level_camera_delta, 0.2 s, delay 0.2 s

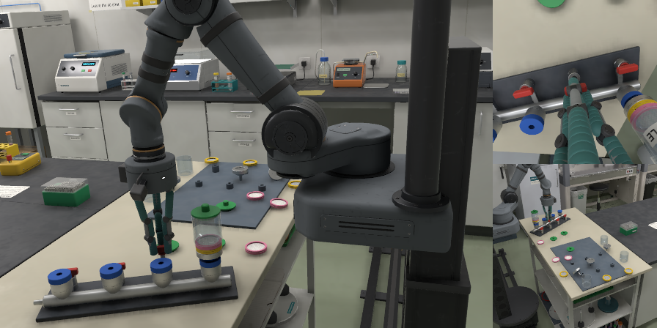R -210 473 914, 0 100 0, 80 0 60, 19. Base. Camera 564, -2 31 95, 100 6 0

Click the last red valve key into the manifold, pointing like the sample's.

R501514500500500500491 B500500500
